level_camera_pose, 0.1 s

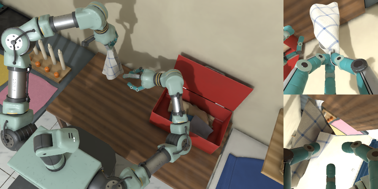R 39 994 693, -81 49 33, -38 0 -93, 44, tips 0 -30 146, 26 15 146, -26 15 146. L -54 837 761, 21 93 31, -88 4 48, 0, tips 0 8 148, 5 -3 147, -5 -5 148. Base. Camera 1232, 9 85 52, 99 -10 0
R510748423419549533462500407044t500500500i500500500m500500500 L487709440521593531412504548000t500500500i500500500m500500500 B500500500

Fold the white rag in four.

R510747430414547522475500403044 L486709440521593531412504548019t500480488i479512484m524516482
